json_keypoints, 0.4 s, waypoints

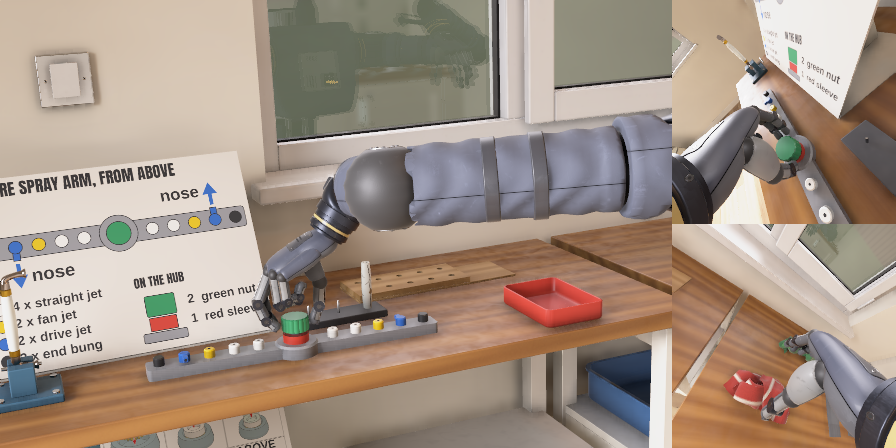R 559 -155 1052, 0 0 -100, 100 0 0, 96, tips 15 -12 123, 21 106 124, 4 106 125, -13 107 122, -28 104 102. L 480 618 853, 1 0 -100, 3 -100 0, 44, tips 15 -18 124, 24 -76 125, 6 -76 125, -10 -40 66, -21 -39 59. Base. Camera -806 761 1314, 96 -16 -24, -18 -98 -6
{"right": {"points": [558.6, -154.8, 1171.7, 500.5, -154.9, 1051.8, 616.5, -154.8, 1051.7], "thumb": [15.0, -12.0, 123.1], "index": [21.1, 105.6, 124.2], "middle": [4.0, 106.3, 125.3], "ring": [-12.5, 106.7, 121.6], "little": [-28.1, 104.4, 102.2]}, "left": {"points": [478.9, 618.4, 973.3, 480.9, 586.5, 853.3, 479.0, 650.1, 853.2], "thumb": [14.7, -17.6, 124.1], "index": [23.8, -76.4, 125.0], "middle": [6.4, -75.9, 125.1], "ring": [-9.8, -39.9, 65.7], "little": [-21.2, -38.6, 59.4]}, "base": [0.0, 0.0, 0.000]}

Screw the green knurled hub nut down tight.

{"right": {"points": [558.7, -154.8, 1171.6, 500.6, -154.8, 1051.7, 616.6, -154.7, 1051.6]}, "left": {"points": [480.6, 617.8, 972.5, 487.2, 586.8, 852.5, 472.6, 648.7, 852.5], "thumb": [14.9, -17.7, 124.0], "index": [23.7, -76.2, 125.5], "middle": [6.3, -76.0, 125.0], "ring": [-9.8, -39.9, 65.6], "little": [-20.5, -38.7, 59.0]}, "base": [0.1, 0.0, 0.000]}
